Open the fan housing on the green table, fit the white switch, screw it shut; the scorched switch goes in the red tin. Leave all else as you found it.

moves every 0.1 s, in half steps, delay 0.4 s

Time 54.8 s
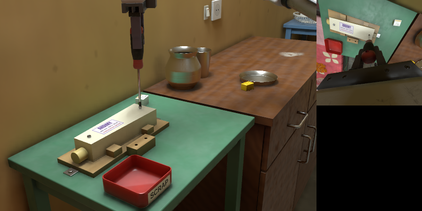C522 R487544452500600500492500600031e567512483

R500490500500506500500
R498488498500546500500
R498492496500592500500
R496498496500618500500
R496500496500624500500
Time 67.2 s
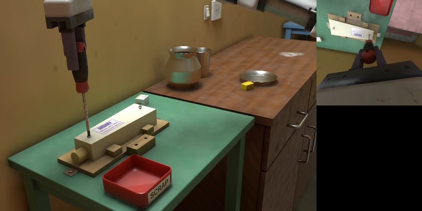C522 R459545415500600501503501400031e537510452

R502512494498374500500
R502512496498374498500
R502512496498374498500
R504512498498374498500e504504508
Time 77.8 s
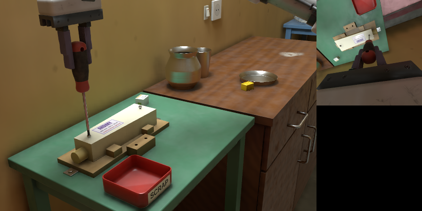C522 R459545416500600500443500418031e539504452

R502510496498372500500
R502510496498372500500
R502510496498374498500
R504510496500374498500
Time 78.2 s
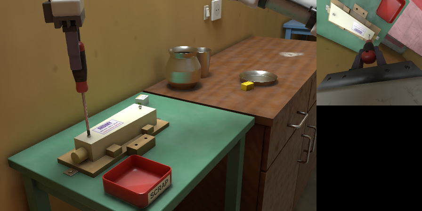C522 R458545414500600500525500403031e538507451

R504510498498374500500
R506510500498372500500
R506510500498374498500
R504510502500374498500
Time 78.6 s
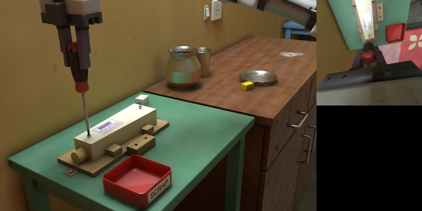C522 R459544413500600500594500467031e537510452

R504510502498374498500
R504510504498372498500
R504510506498372500500
R502510506498374498500
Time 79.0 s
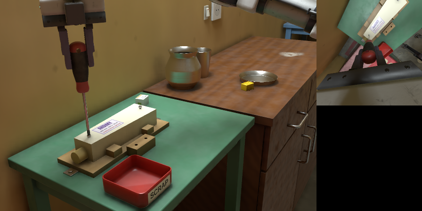C522 R460544413500600500591500541031e537511453

R500510506498382498500
R500510504500422498500
R500510502500466500500
hold
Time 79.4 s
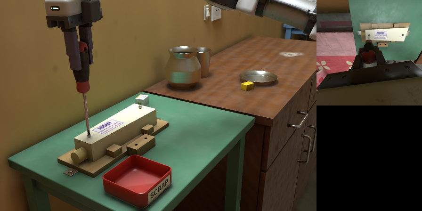C522 R461544414500600500517500599031e537514455

hold
R498500500500498498500
R498490500500506498500
R498488498500546500500
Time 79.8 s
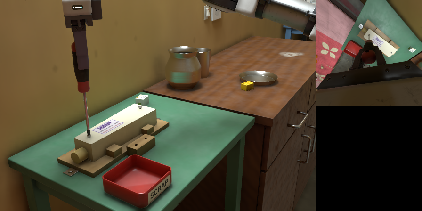C522 R462544415499600500473500596031e537515455

R500492496500592500500
R498498494500618500500
R496502494500624500500
R496500494500624502500
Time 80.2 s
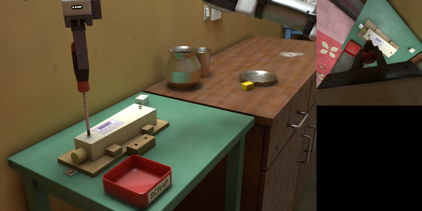C522 R461544415500600500476500597031e537514454

R496498496500624502500
R494498498500624500500
R494500498500624500500
R494500500500624500500
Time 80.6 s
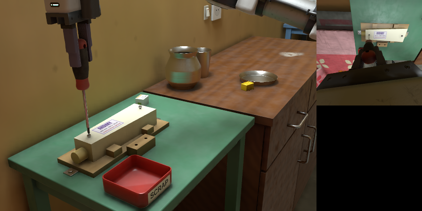C522 R461543414500600500554500584031e537512453

R494500502500624500500
R494500504500624500500
R494500504502624500500
R496498506502624500500
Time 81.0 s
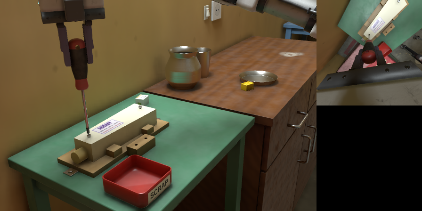C522 R460543413500600500599500513031e537509452

R498498506500624500500
R500500506500624502500
R500500506500624500500
R502500506502624500500
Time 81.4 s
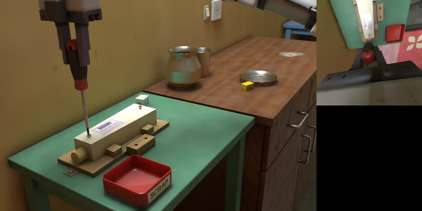C522 R459543414500600500581500441031e538507451

R504500506502626500500
R504500506500624500500
R504498506500624500500
R506502504500624500500
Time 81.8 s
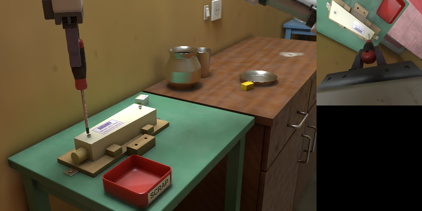C522 R458543415500600500508500400031e539505451

R506506500500616500500e504504508
R504510500500576500500
R502516500500524500500
R498510500500458500500
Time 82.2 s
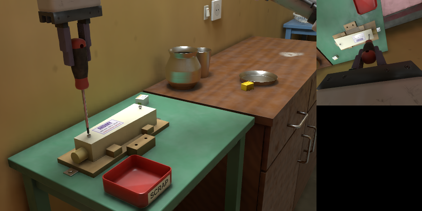C522 R459543416500600500429500430031e541501451

R494510498500408500500
R492510498500380498500
R494510498500374498500
R494510496500374500500
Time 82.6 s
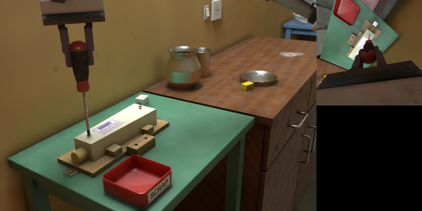C522 R460544416500600500403500477031e541502452

R496510496498374500500
R496510494498372500500
R498510494500372500500
R498510494500374500500
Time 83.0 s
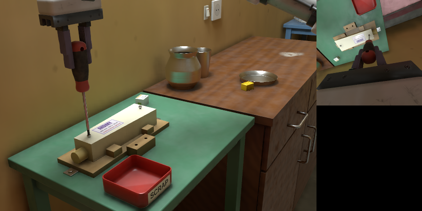C522 R459544416500600500442500418031e539505452

R500510494498374500500
R502510496498374498500
R502510496498372500500
R504510496498372500500
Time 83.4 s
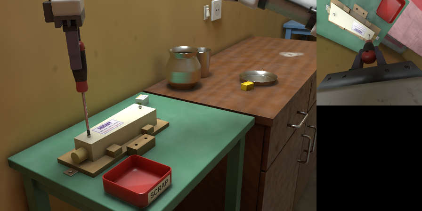C522 R459544414500600500525500403031e538508451

R504510498498374500500
R504510498498374500500
R504510500498374498500
R504510502498372498500
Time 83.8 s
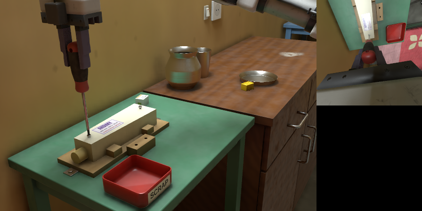C522 R459544413500600500594500467031e537511452

R504510504498372500500
R504510504498374500500
R504510504498374500500
R502510506500372498500
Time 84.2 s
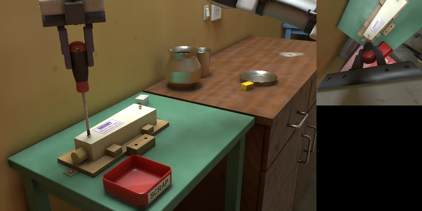C522 R460544413500600501591500541031e537512453

R500510506500380498500
R500510504500422498500
R500510502500466498500
hold
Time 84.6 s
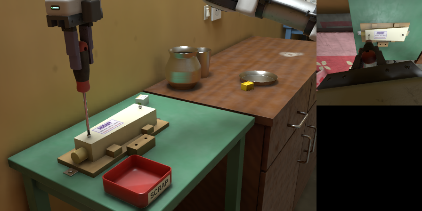C522 R462544414499600500517500599031e537515455

hold
R500498500
R500490500500508498500
R500488498500548500500
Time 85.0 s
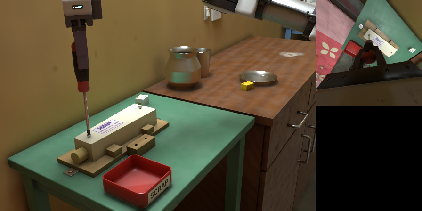C522 R462544415500600500472500596031e537515455

R500492494500592500500
R498498494500616500500
R496500494500622500500
R496500496500624500500
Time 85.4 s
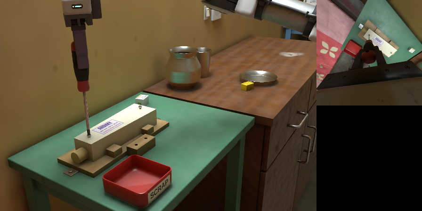C522 R461543415500600500477500597031e537514454

R494500496500624502500
R492500498500624502500
R494500498500624500500
R494498500500626500500
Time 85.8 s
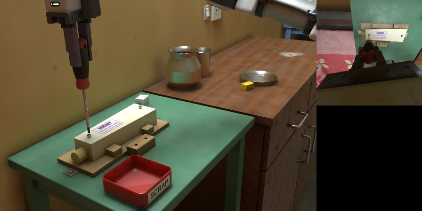C522 R461543414501600500554500584031e537512453

R494500502502626500500
R494500504502624500500
R496500504500624500500
R496498506500624500500
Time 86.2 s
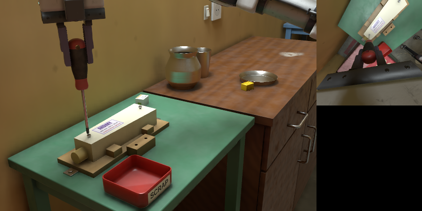C522 R460543413500600500599500514031e537510452

R498498506500624500500
R498500506502624500500
R500500506502624500500
R502500506502624500500
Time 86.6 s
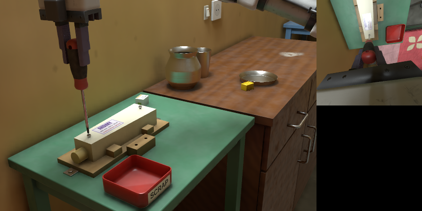C522 R459543414500600500581500441031e537508451

R504498506500624502500
R504500506500624502500
R506500506500624500500
R506502502500624500500
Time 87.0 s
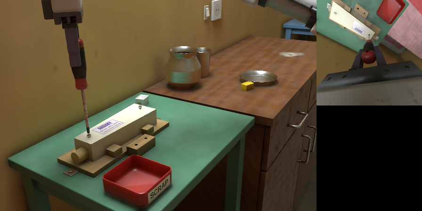C522 R458543415500600500507500400031e538506450

R506506500500616500500e506492504
R504510500500576500500e500508508
R500514500500524498500e494520508
R498512500500458498500
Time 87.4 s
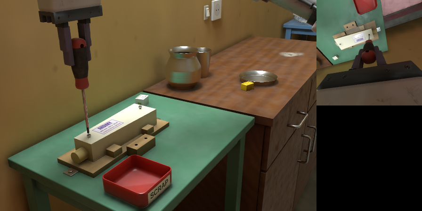C522 R459543416500600500421500438031e541501451

R494510500500408500500
R494510498500380500500
R494510498500374498500
R494510496500374500500
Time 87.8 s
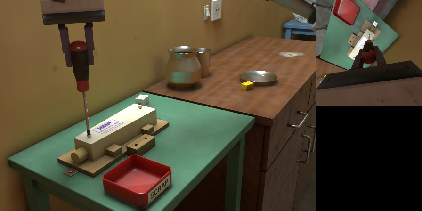C522 R460544416500600500403500477031e541503452

R496510496500374500500
R496510494498372500500e494510498
R498510494500372498500
R498510494500374500500
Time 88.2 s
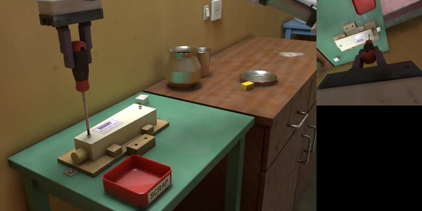C522 R459544415500600500451500413031e538507452

R500508494498374500500
R502508496498374500500
R502508496498372500500
R504508496498372500500
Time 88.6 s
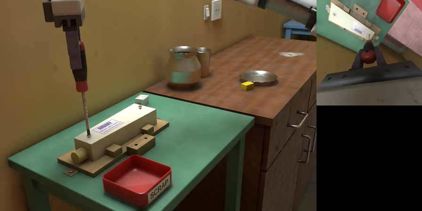C522 R459544414500600501536501407031e537508451

R504508498498374500500
R506508498498374500500
R504508500498374498500
R504508502498372498500
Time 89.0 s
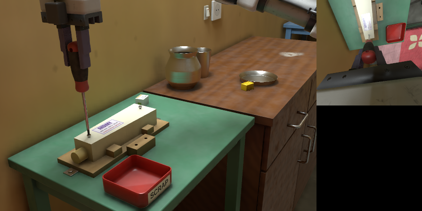C522 R459544413500600500594500467031e537511452

R504508504498372498500
R504508504498374500500
R504508504498374500500e503506510
R502508506500374500500e504504508
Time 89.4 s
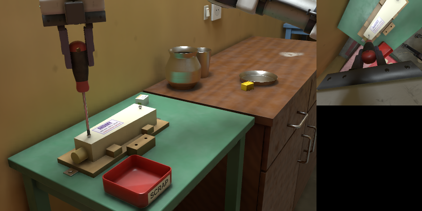C522 R460544413500600500591500541031e537512453

R500508506500380498500
R500508504500422498500
R500508502500466498500
hold
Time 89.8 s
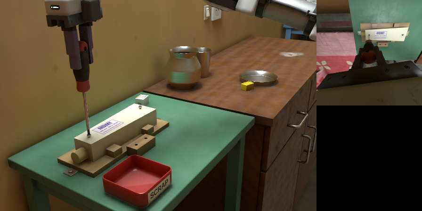C522 R461544414500600500528500596031e537514454

hold
R500500500
R500492500500506500500
R500490498500546500500
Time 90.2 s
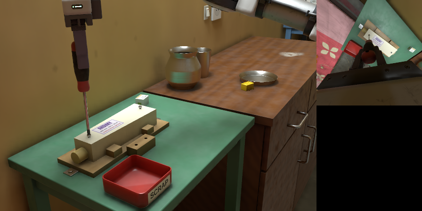C522 R462544415500600500473500596031e537514455

R500492496500592500500
R498498494500618500500
R496500494500624500500
R496498494500624500500
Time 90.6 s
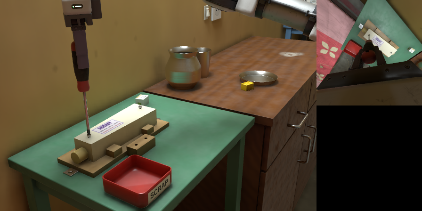C522 R461543415500600500476500597031e537513454

R496498496500624500500
R494500498500624502500
R492500500500624502500
R494500500500624500500
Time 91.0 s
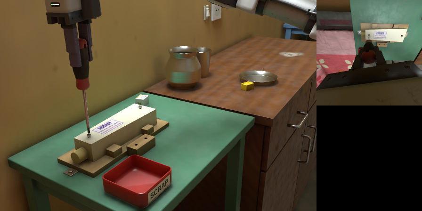C522 R461543414500600500544500590031e537512453

R494500500500624500500
R494500502500624500500
R494498504500624500500
R496498506502624500500
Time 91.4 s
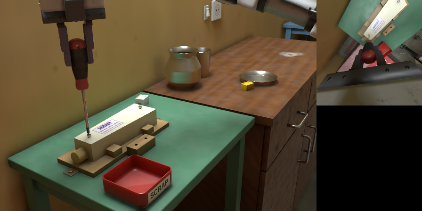C522 R460543413500600500597500524031e538509452

R498500506502624500500
R500500506502624500500
R500500506500626500500
R502500506500624500500
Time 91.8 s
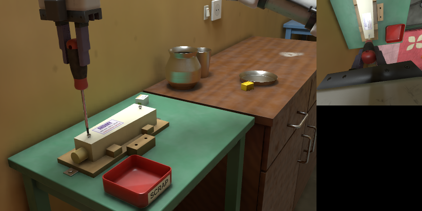C522 R459543414500600500574500433031e538506451

R502500506500624500500
R504498506502624500500
R506500504502624500500
R506502504500624500500e506498508
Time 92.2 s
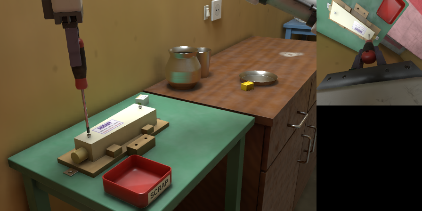C522 R458543415500600500496500400031e539503450

R506504502500616500500
R504512502500576500500
R502514500500524500500
R498512500500458500500
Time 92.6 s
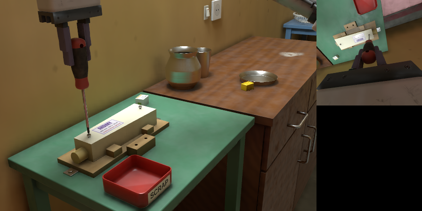C522 R459543416500600500422500438031e541500451

R494510500500408498500
R492510498500380498500
R494510496500374500500
R496510496500374500500
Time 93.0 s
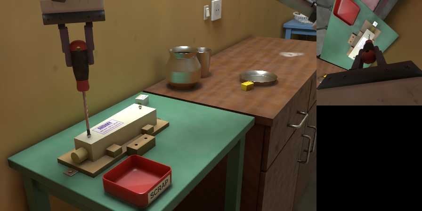C522 R460544416500600500403500477031e542500452

R496510496500374500500
R496510494500372498500
R498510494500372498500
R500510494498374500500
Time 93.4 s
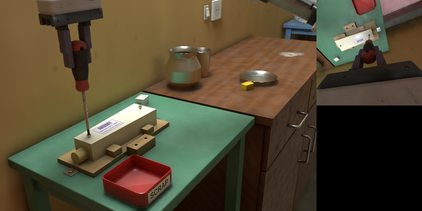C522 R459544416500600500442500418031e540504451

R500510496498374500500e500510506
R502510496498374498500
R502510496500372498500
R504510496498372500500
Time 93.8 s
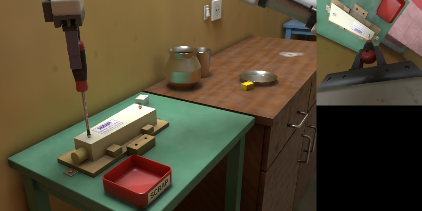C522 R459544414500600501525501403031e538507451

R504510498498374500500
R506510500498374498500
R504510502498372498500
R506510502498372498500
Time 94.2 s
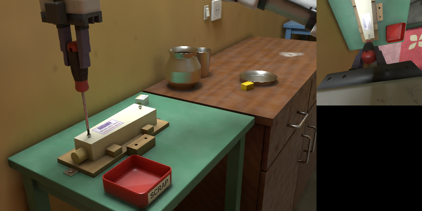C522 R459544413500600501594500467031e537509452

R504510504498374498500
R504510504498374498500
R502510506498374498500
R502510506500372500500
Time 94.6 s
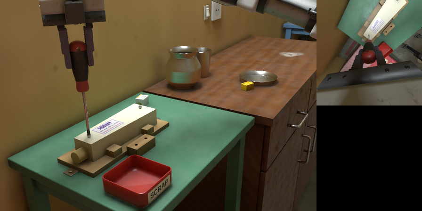C522 R461544413500600500586500551031e537511453

R502510506500380498500
R500510504500422498500
R498510502500466498500
hold
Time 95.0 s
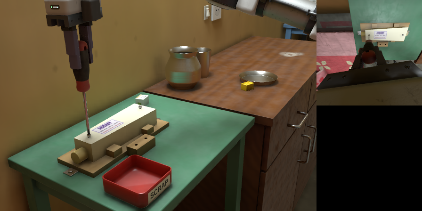C522 R461544414500600500528500596031e537513454

hold
R500500500
R500490500500508500500
R500488498500548500500
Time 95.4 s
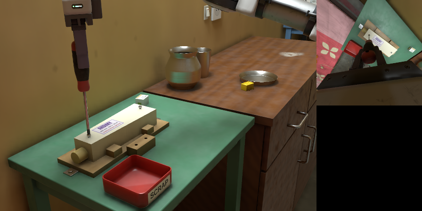C522 R461544415500600500472500596031e537514455

R500492496500592500500
R498498494500616500500
R496500494500622500500
R496498494500624500500
